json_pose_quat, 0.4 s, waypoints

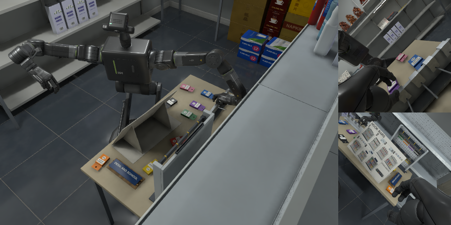R 408 -315 346, 2 8 -100, 27 96 8, 30, tips 15 37 124, 21 83 125, 0 83 126, -9 33 67, -19 34 61. L 109 608 74, -16 -33 -93, 60 72 -36, 24, tips 18 -53 119, 21 -95 126, 4 -89 126, -10 -33 67, -20 -34 60. Base. Camera 1397 464 1279, -69 -10 -71, -15 99 0
{"right": {"position": [0.408, -0.315, 0.346], "rotation": [0.005, 0.139, 0.989, 0.040], "gripper": 0.030, "thumb": [0.015, 0.037, 0.124], "index": [0.021, 0.083, 0.125], "middle": [0.000, 0.083, 0.126], "ring": [-0.009, 0.033, 0.067], "little": [-0.019, 0.034, 0.061]}, "left": {"position": [0.109, 0.608, 0.074], "rotation": [0.019, -0.326, -0.927, 0.186], "gripper": 0.024, "thumb": [0.018, -0.053, 0.119], "index": [0.021, -0.095, 0.126], "middle": [0.004, -0.089, 0.126], "ring": [-0.010, -0.033, 0.067], "little": [-0.020, -0.034, 0.060]}, "base": [0.000, 0.000, 0.000]}

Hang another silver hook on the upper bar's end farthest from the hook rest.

{"right": {"thumb": [0.015, 0.038, 0.124], "index": [0.022, 0.083, 0.125], "ring": [-0.009, 0.032, 0.068], "little": [-0.019, 0.034, 0.060]}, "left": {"position": [0.108, 0.610, 0.050], "rotation": [0.020, -0.326, -0.927, 0.183], "thumb": [0.017, -0.052, 0.119], "index": [0.022, -0.094, 0.126], "middle": [0.003, -0.089, 0.126], "ring": [-0.010, -0.032, 0.067], "little": [-0.019, -0.035, 0.060]}}
